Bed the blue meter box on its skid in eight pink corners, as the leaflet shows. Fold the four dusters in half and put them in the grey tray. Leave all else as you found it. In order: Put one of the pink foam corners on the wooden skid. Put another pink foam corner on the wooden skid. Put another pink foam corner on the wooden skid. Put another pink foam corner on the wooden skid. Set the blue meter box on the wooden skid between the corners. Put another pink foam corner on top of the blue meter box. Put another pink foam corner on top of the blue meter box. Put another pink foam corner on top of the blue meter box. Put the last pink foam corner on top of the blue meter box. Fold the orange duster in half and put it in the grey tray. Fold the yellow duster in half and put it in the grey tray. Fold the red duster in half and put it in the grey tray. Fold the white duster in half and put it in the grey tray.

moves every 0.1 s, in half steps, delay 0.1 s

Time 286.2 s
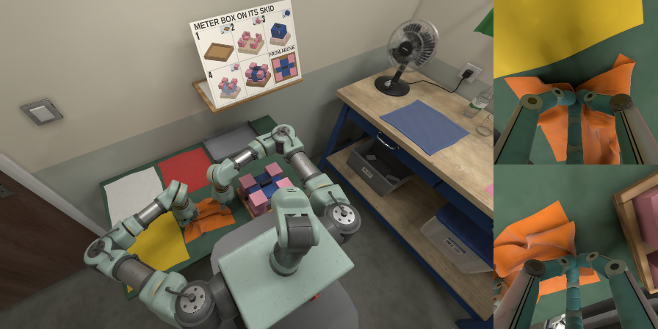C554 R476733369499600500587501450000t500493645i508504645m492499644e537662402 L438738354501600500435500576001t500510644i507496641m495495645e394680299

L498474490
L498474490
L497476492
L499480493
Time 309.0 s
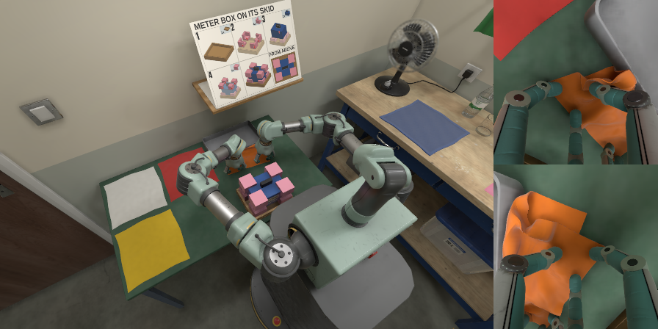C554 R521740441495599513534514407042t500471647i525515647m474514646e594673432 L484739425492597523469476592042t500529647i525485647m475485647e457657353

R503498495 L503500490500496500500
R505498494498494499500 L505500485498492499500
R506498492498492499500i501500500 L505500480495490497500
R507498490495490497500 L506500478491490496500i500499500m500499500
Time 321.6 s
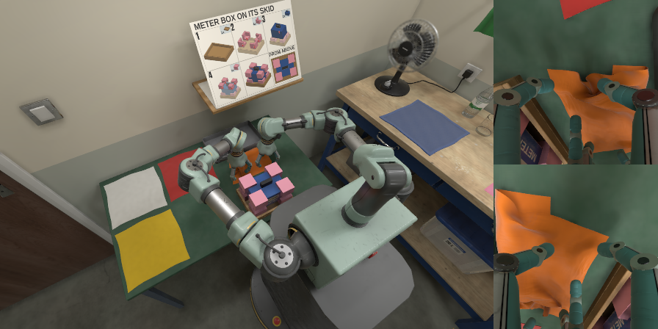C554 R524735432500600499527499404066t500459647i536520647m464521647e594668433 L490734414500600499437501577065t500541647i535480646m465480646e458653355

hold
hold
hold
R501500498 L501498498500502500500t500499499m501501500
R501502498500502500500 L503500499502506501500t500495499i495503499m505503499
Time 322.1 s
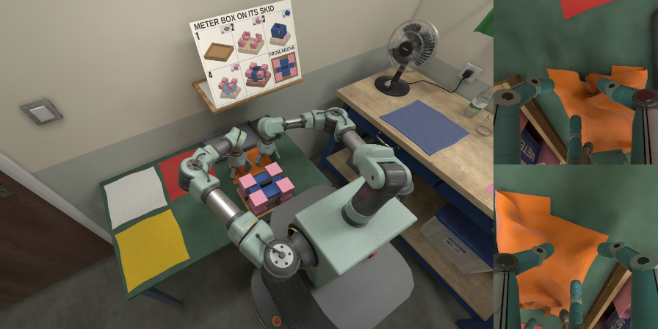C554 R524735432500600499526499403066t500459647i536520647m464521647e594667433 L490734414500600499437501577065t500541647i535480646m465480646e458653355

R501504498 L504502497502508501500t500499500i500500501m501500500
R501504498 L504502497500510500500t500495499i494503499m506503499
R501504498502502501500 L504502497500510500500t500502501i501499501m498499501
R503504499 L505502498500510500500
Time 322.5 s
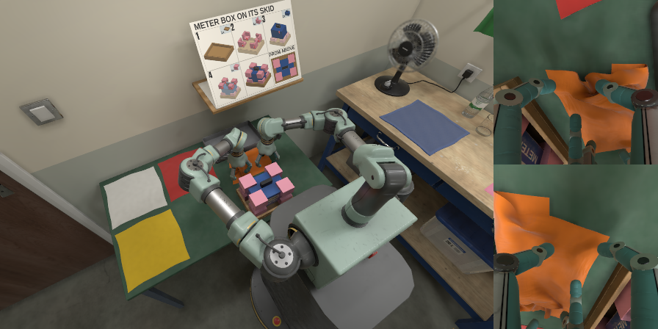C554 R524736432500600499525499403066t500459647i536520647m464521647e594668433 L490734414500600499441501581057t500537646i532482646m469482646e459654355

R503504499 L505502498500508500500
R504506497 L505502498500508500500t500501500
R502506496 L504502497503508499500
R501504498500502500500 L504502497503510499500
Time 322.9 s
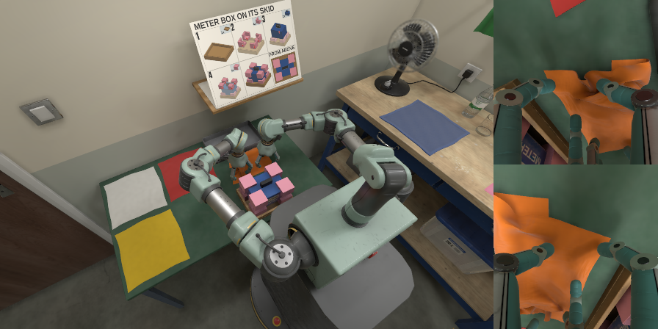C554 R525737432500600500525500403066t500459647i536520647m464521647e595669433 L491735414500600499446500584063t500540647i534480647m466480647e459654355

R501504498 L504502497500510500500
R501504498 L504502497500510500500
R501504498 L504502497500508500500
R501504498 L504502497502508501500
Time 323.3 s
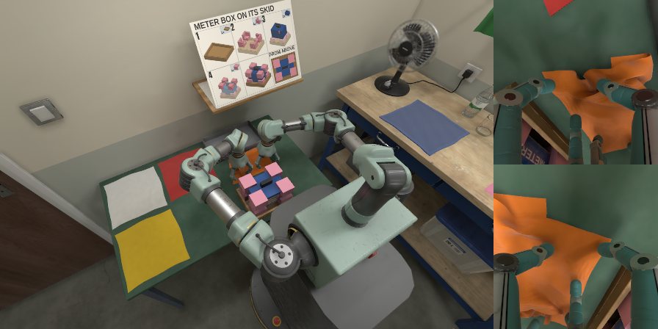C554 R525738432500600500524500403066t500459647i536520647m464521647e594670433 L491736414500600500451500587063t500540647i534480647m466480647e459654355

R501504498 L504504497500508500500
R501504498 L504508497500506500500
R501504498 L503512499
R501504498 L503516499
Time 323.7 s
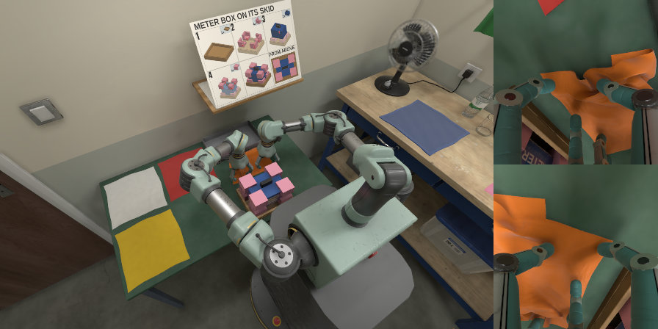C554 R524740433500600500524500403066t500459647i536520647m464521647e594671432 L491738414500600500454500589063t500540647i534480647m466480647e459655356

L501514498
L501508498
R502498496
hold
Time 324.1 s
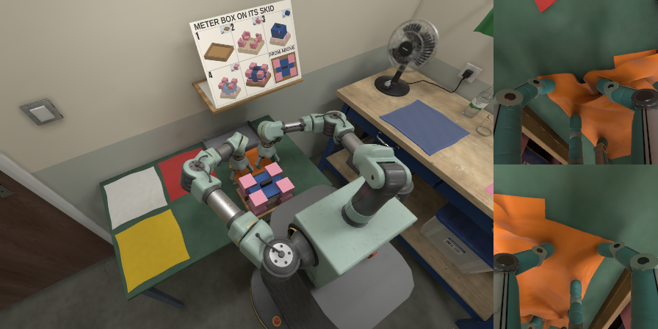C554 R524740432500600500524500403066t500459647i536520647m464521647e594671432 L491740414500600500454500589063t500540647i534480647m466480647e459657356

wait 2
R501498498
R501500498 L501500498
R501504498 L501504498
R501506498 L501508498
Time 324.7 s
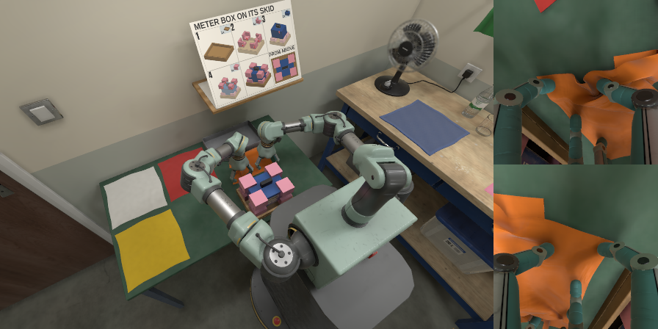C554 R524741432500600500524500403066t500459647i536520647m464521647e594672432 L491740414500600500454500589063t500540647i534480647m466480647e459657356

R501508498 L501508498
hold
hold
Ri499501501
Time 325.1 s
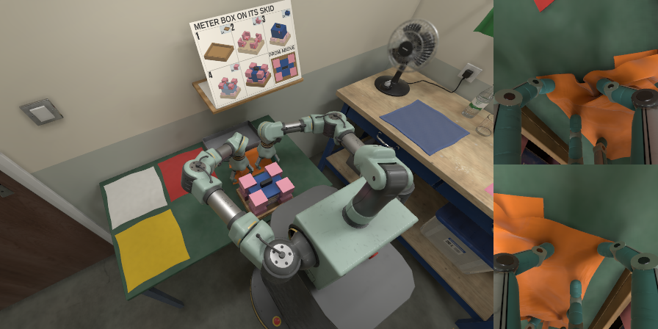C554 R524741432500600500524500403066t500459647i536520646m465521646e594672432 L492740414500600500454500589063t500540647i534480646m466480647e460657356

Lm499500500
Rt500499500
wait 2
L502506496500502500500
R501506498498500499500 L502506496498502499500
Rm500499501
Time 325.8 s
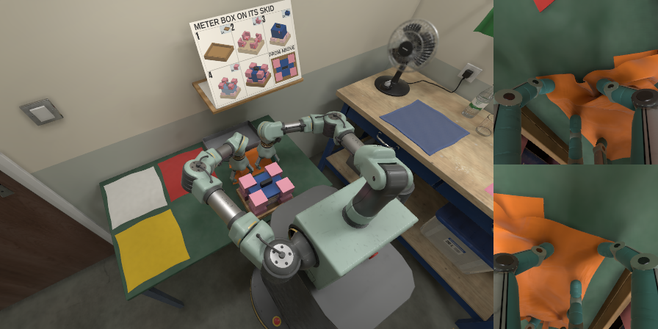C554 R524741432500600500524499403066t500459646i536520646m465521646e594672432 L492741414500600500455500589063t500540647i534480646m466480646e460657356

L501506498498500499500i501500501
hold
hold
R501506498501500498500 Li501501500
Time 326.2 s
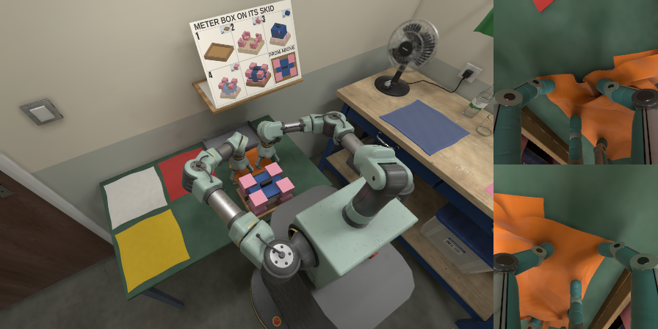C554 R524741432501600499524499403066t500459646i536520647m465521647e594672432 L491741414500600499455501589063t500540647i534480647m466480646e460657357

Ri498501500 Lm499501501
Rm499499500
hold
Rt500505500i495498500m504497500 Lt500495500i496503500m504503500
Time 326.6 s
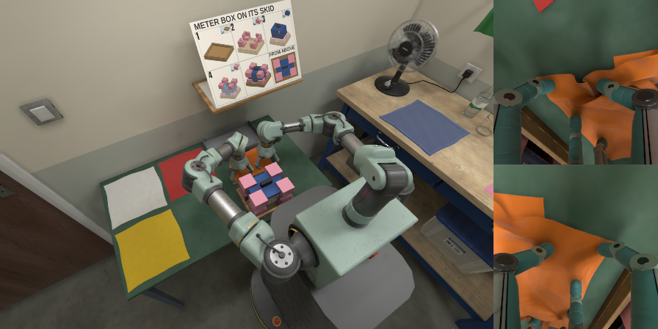C554 R524741432501600499524498403066t500459646i536521647m465521646e593672432 L491741414500600499455501589063t500540647i534480646m466480647e460658357

R501506498500500500500
Ri495497500
R501506498t500505500 L504506497t500499500i496503500m504503500
Rt500505500i499500500m505497500 Li496503500m504503500
Lm500501500
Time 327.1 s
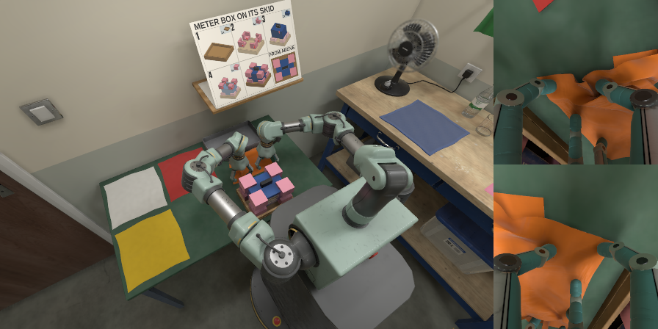C554 R524741432501600499524499403061t500464647i535520647m466520647e593672432 L492740414500600499455501589060t500539647i533482647m467481647e460657357

R500506496t500505500m505497500 Li495502500
Rt500506500 L503508499t500494498i493503498m507504498
Lt500483495i480511493m520512493
Rt500506500m505496500 L504506500t500474491i468518485m531518486
Rt500501499 Lt500475490i467518482m531518483
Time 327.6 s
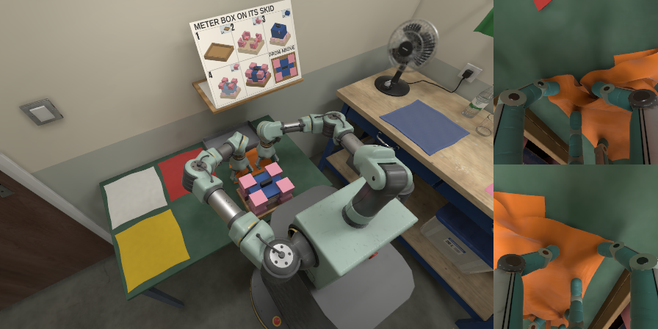C554 R524741432501600499524499403059t500467647i536520647m468520647e593672432 L492741414500600498455501589024t500524642i516491641m484491641e461658357

R500508496t500507498i492496498m507494498 L503500499t500481492i478512487m521512488
R500506496t500517494i479488493m521487492 L501502498t500488496i487507494m514507494
Rt500526489i468482486m531481484 L502504496t500488496i486506494
Rt500525488i469482484m531481482 L502508496t500486494i485507492m516507492
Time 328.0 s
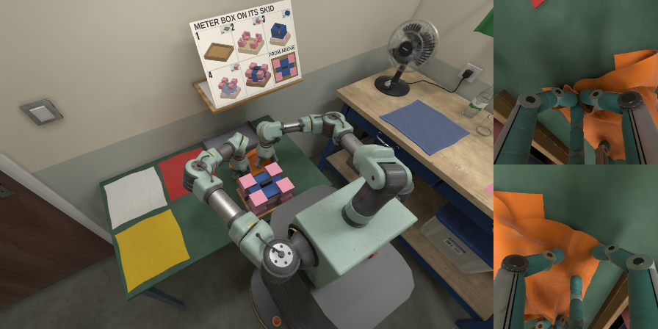C554 R524741432501600499524498403020t500483642i518510641m485509641e593672432 L492741415500600499455501589004t500514642i507498638m492498638e461658357

R499500497t500518492i479488489m520488488 Lt500481492i481509489m520509489
R500502496t500511496i490494496m511493495 Lt500480492i480510488m521510488
R500504496t500512496i492495497m512493495 L505508494t500479491i478511487m522511487
R501506498t500514493i489493494m514491492 Lt500479489i477512484m523512484
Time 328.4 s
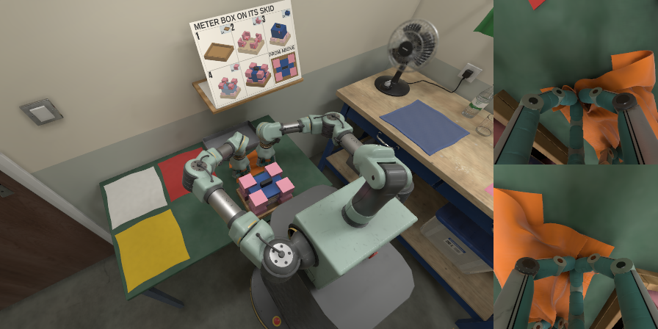C554 R524742432501600499524499403000t500491641i505504637m495504638e593673432 L492741415500600500455500589003t500512644i507497641m492497642e461658357

R501508498t500519491i486491492m517489490 L505510494t500478488i477513483m524513483
Rt500521490i484490491m519488488 L503508495t500478487i476513481m525514481
Rt500521490i483489490m520488487
Rt500521488i481488487m521486484 Li476514481
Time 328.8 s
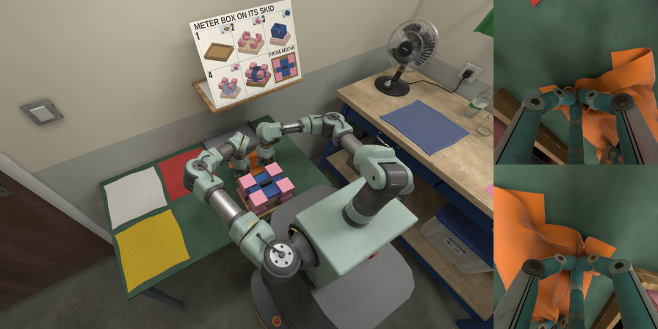C554 R523742432501600499524499403000t500495643i506505640m495505641e593672432 L493741415500600499455501589002t500511644i506496643m492496643e461658357

R503508495t500521487i480487485m522485483
R503508495m522485482
hold
R502506496
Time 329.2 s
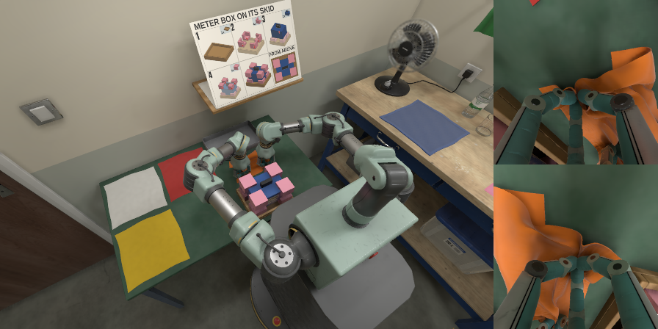C554 R523741432501600499524499403000t500496644i506505642m495505643e593672432 L493741415500600499455501589002t500512644i506496643m492496643e461658357

Rt500520486
hold
L499506493
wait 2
R502502496 L499504493
R502496496 L499498493
R501484498501500503500 L499486493
R500472500 L499476493502498501500i476514480
R499462502505500504500 L500466496505498503500
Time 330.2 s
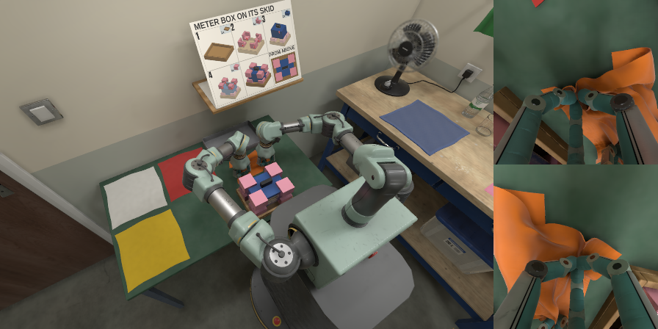C554 R523740432500600499524499403000t500496644i506504641m496505642e593671432 L492739415500600499455501589002t500511645i506496643m493496643e460656357

R497460501507498504500m522485481 L500462500507500504500
R496460503509496504500 L498462504509500504500
R496464505511496505500t500498503i505503505m495500504 L497466505508500506500
R497476505t500499503i504502505m497500504 L498476504506498505500
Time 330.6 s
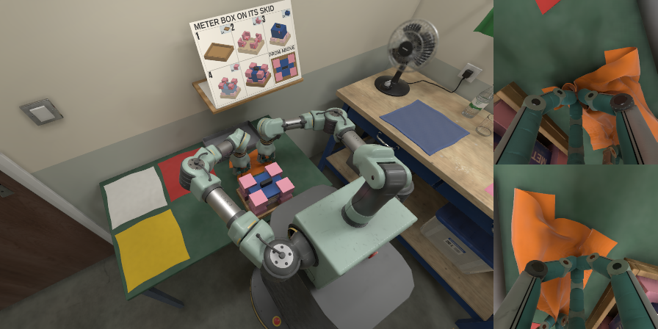C554 R522733433497600504526505403000t500495645i507504642m495505643e594667433 L492733416497600504454495589002t500511645i506496643m493496643e459652355

R499488502504498502500t500501502i503501504m498499503
R503496499i499499502m502498501 L501496498
Ri497498500m503497500
Ri496497500m504496500
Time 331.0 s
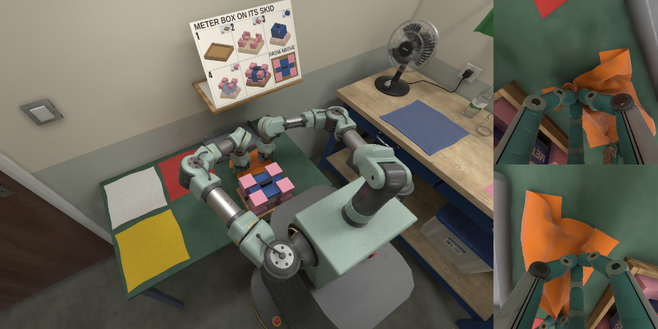C554 R522732434496600506526506404001t500494648i509505647m493505647e595666433 L492732416496600505454494588002t500512645i506496643m493496643e459651355

Rt500494499i502501500m496501500
R501498498500504500500t500486498i510506499m488506499
R504498497500506500500t500480499i517510499m481510499
R504498497498508499500t500480500i517510500m482510500
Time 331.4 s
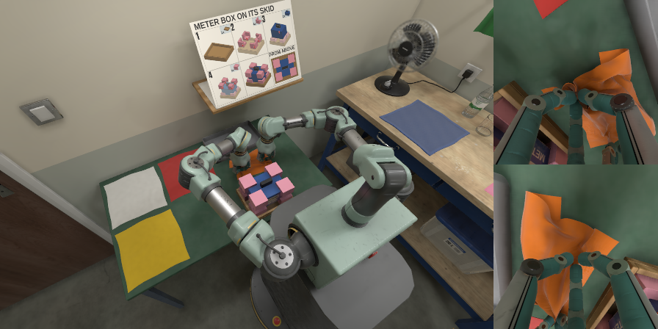C554 R522732434497600506525506403021t500481647i516509646m485509646e595666433 L492732416496600505454494588002t500512645i506496643m493496643e459651355

R504498497498508499500
R504498497498508499500
R504498497500508500500
R504498497500508500500
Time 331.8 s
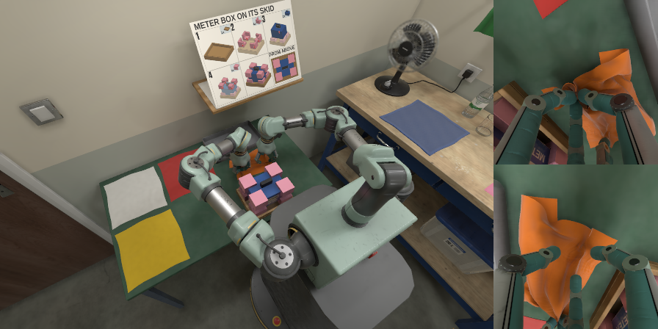C554 R523732433497600505520505402047t500468647i527516647m473516647e595665433 L492732416496600505454494588002t500512645i506496643m493496643e459651355

R504498500498506499500
R505498498498506499500
R505498498498508499500
R504498497500508500500
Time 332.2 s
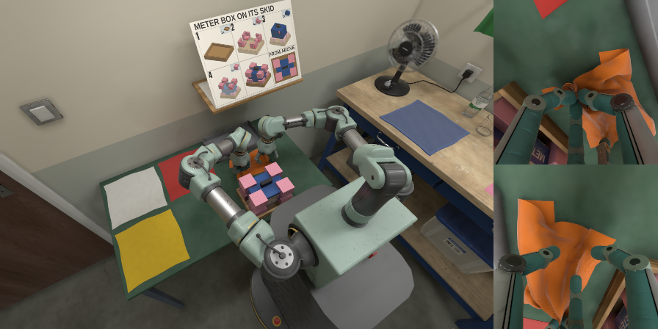C554 R524732433498600504516504401047t500468647i527516647m473516647e595665433 L492732416496600505454494588002t500512645i506496643m493496643e459651355

R504498497500508500500
R504498497498508499500
R504498497498508499500
R503498499498508499500
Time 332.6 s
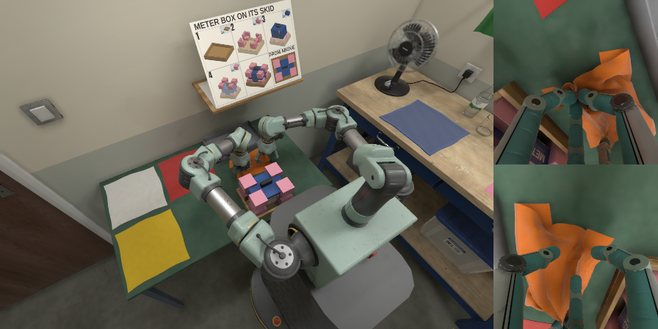C554 R524732433499600503510503401047t500468647i527516647m473516647e595665433 L492732416496600505454494588002t500512645i506496643m493496643e459651355

R504498497500506500500
R504498497500506500500
R505498498498508499500
R505498498498508499500
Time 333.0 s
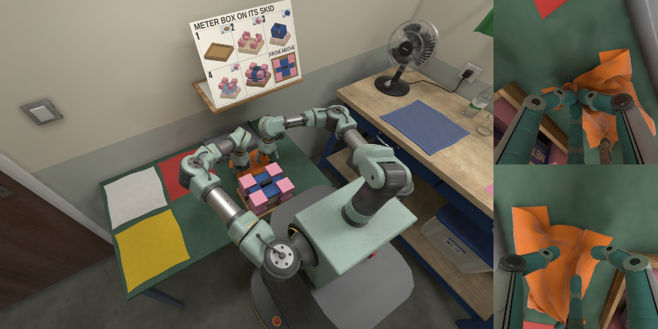C554 R525732433499600503506503400047t500468647i527516647m473516647e595665433 L492732416496600505454494588002t500512645i506496643m493496643e459651355

R505498498498508499500
R504498497500508500500
R504498497500508500500
R504498497498508499500
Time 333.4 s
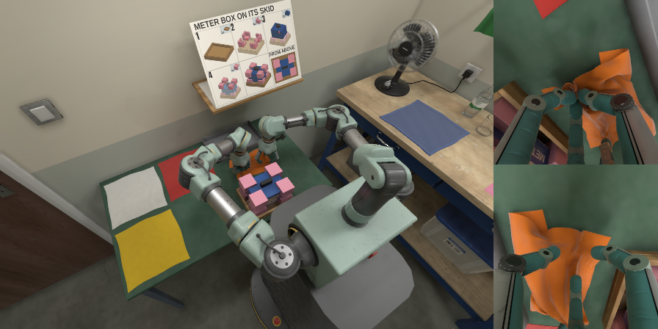C554 R525732433499600502501502400047t500468647i527516647m473516647e595664433 L492732416496600505454494588002t500512645i506496643m493496643e459651355

R504498497498508499500
R503498499498508499500
R504498497500506500500
R504498497498506499500
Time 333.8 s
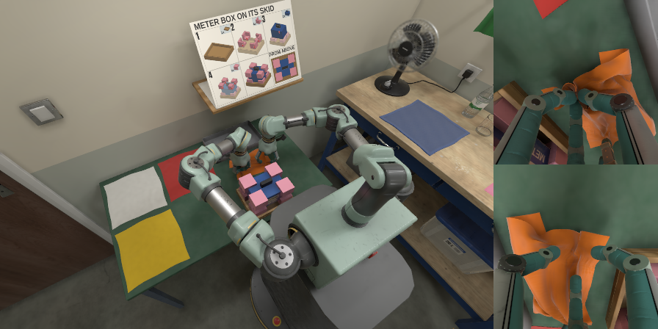C554 R526733433500600501496501400047t500468647i527516647m473516647e596664433 L492732416496600505454494588002t500512645i506496643m493496643e459651355

R504498497498508499500
R504498497498508499500
R504498497500508500500
R505500498500506500500
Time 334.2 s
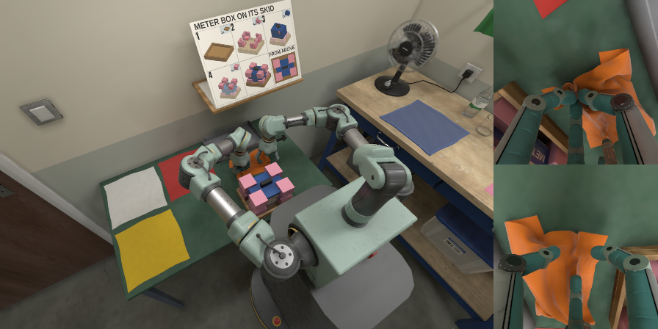C554 R526733433500600500491500400047t500468647i527516647m473516647e596664434 L492732416496600505454494588002t500512645i506496643m493496643e459651355

R505500498500506500500
R504504497498506499500
R502508496
R501514498
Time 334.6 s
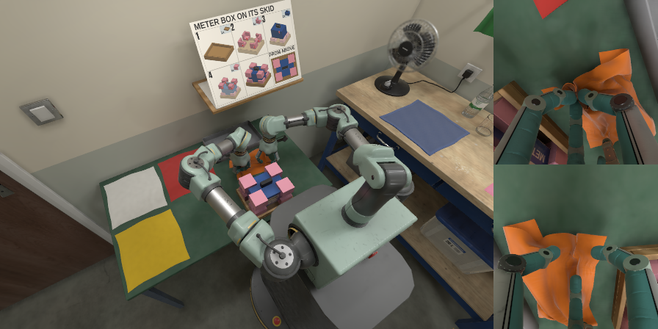C554 R527734433501600499488499401047t500468647i527516647m473516647e596664434 L492732416496600505454494588002t500512645i506496643m493496643e459651355

R501516498
R501518498
R501518498
R501518498
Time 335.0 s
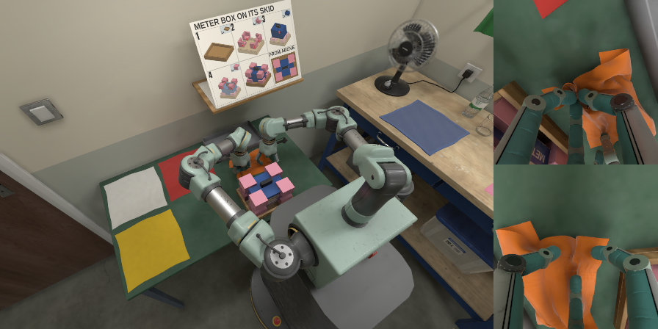C554 R527737433501600499488499401047t500468647i527516647m473516647e596667433 L492732416496600505454494588002t500512645i506496643m493496643e459651355

R501516498
R501512498
hold
Rm500501500
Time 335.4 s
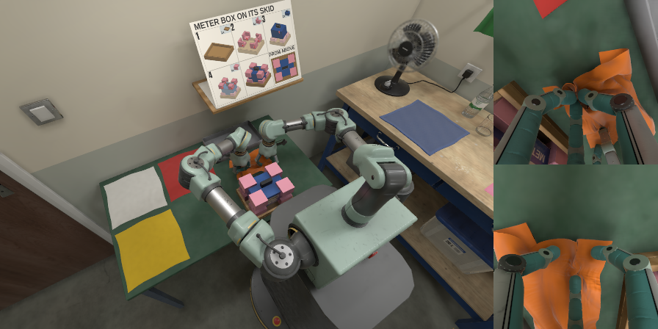C554 R527740433501600499488499401048t500468647i527516647m472516647e596669433 L492732416496600505454494588002t500511645i506496643m493496643e459651355

R501500498
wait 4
R501500498
R501504498
R502506496
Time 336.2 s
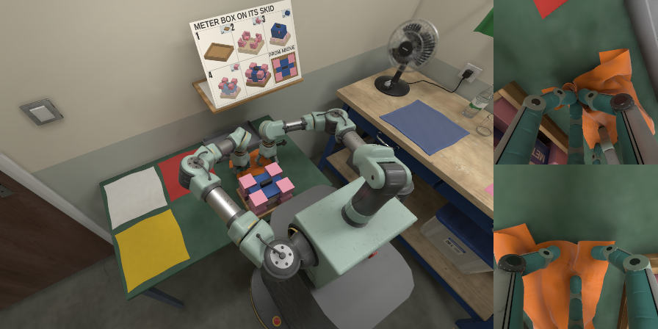C554 R527741433501600499488499401048t500468647i527516647m472516647e596669433 L492732416496600505454494588002t500511645i506496643m493496643e459651355

R502508496
hold
R501506498
Rm500499500
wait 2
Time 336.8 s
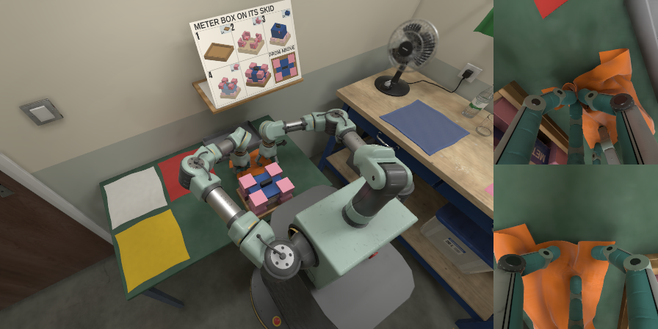C554 R527741433501600500488500401048t500468647i528516646m472516646e595669433 L492732416496600505454494588002t500511645i506496643m493496643e459651355

Rt500505500i496498500m504497500
R504506497499500502500
R505506498498500504500t500505500
Rt500500499i496497500m504497500
R505506498497500501500i500499500m504498500
Rm504498500
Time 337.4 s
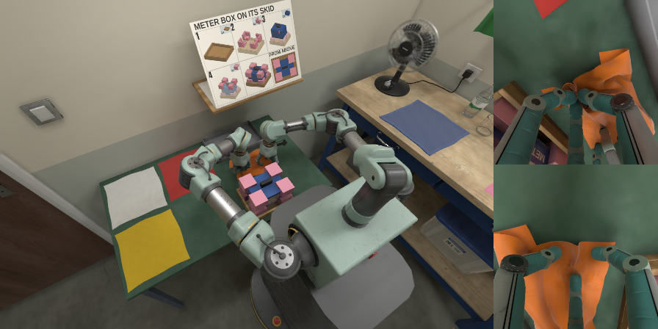C554 R527741433499600499488499401043t500469647i526516647m476513647e597669433 L492732416496600505454494588002t500511645i506496643m493496643e459651355

R504506500m504498500
R506504501t500499500m504498500
Rm505497500
R508506502
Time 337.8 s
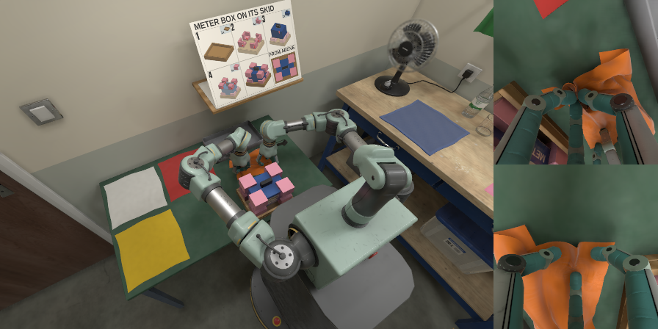C554 R527741433499600498488498401041t500469646i526516646m479512647e597670433 L492732416496600505454494588002t500511645i506496643m493496643e459651355

Rt500506499i492494497m509495496
R510508503t500516495i479487491m522487488
Rt500525489i469481482m532482478
R508504497t500524489i474485483m526485481
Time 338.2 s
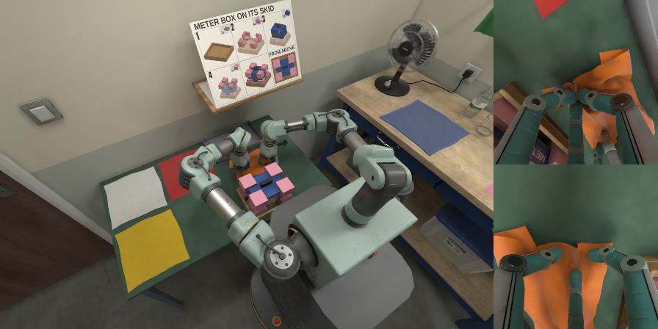C554 R528741434499600499488499401015t500478644i514508642m492504641e598670433 L492732416496600505454494588002t500511645i506496643m493496643e459651355

R505500498t500516493i483490490m516491489
R504500500
R503504499t500512495i483492490m517493490
R503506499t500515493i481490487m519491487
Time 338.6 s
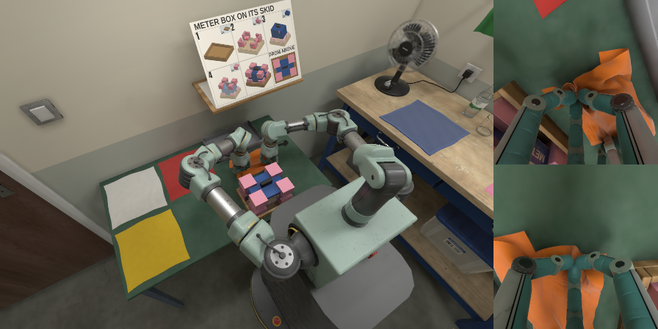C554 R528742434499600499488498401000t500488641i508503640m498499638e598670433 L492732416496600505454494588002t500512645i506496643m493496643e459651355

R503508499t500517492i478489485m522490485
Rt500518491m523489484
R502508496t500518490i477488483
R502508496t500518490i476487483m524488482
